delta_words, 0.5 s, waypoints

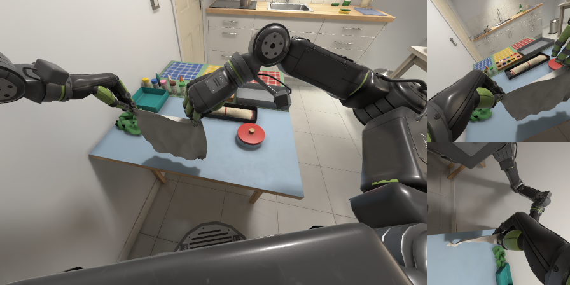R -44 268 285, -39 89 23, -77 -18 -61, 0, tips 13 55 120, 23 54 127, 4 45 125, -13 47 121, -27 49 109. L -237 263 326, 30 95 13, -22 20 -96, 0, tips 12 -48 123, 22 -51 126, 2 -50 126, -13 -47 122, -28 -49 109. Base. Camera 517, 0 79 61, 100 0 0

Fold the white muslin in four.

R right 2 down 28 away 10 tipaway 0t507528481i496473487m501491494r500500500l500500500 L right 4 down 26 away 13 ccw 1t509467480i496523488m503513493r500499500l500500500
